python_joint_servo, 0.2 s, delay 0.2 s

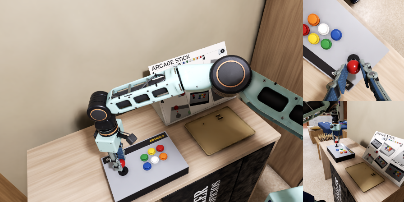R joints -38 68 52 58 -50 74 -169, 354 565 125, 0 0 -100, -94 33 0, 33. Torso joints 342. Base. Camera -114 461 817, 74 -6 -67, -17 -98 -10
arm.servo_j([-0.657, 1.183, 0.916, 1.017, -0.867, 1.289, -2.943])
arm.gripper.move(0.033)
torso.move(0.342)
base.move(0.000, 0.000, 0.000)

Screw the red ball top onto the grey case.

arm.servo_j([-0.671, 1.170, 0.875, 1.013, -0.832, 1.278, -2.719])
arm.gripper.move(0.025)
